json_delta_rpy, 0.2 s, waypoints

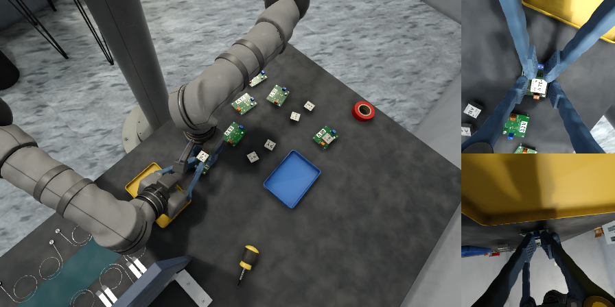R 545 6 29, -39 72 -58, -88 -48 0, 9. L 523 41 23, -1 1 -100, -87 -49 0, 37. Camera 754 -39 662, -29 21 -93, 46 88 6

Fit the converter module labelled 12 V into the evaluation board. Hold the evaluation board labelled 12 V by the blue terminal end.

{"right": {"position": {"x": 0.1, "y": 0.1, "z": -0.1}, "grip": 0.19}, "left": {"position": {"x": 0.0, "y": 0.2, "z": -0.1}, "rotation": {"roll": -0.1, "pitch": 0.0, "yaw": 0.0}}}
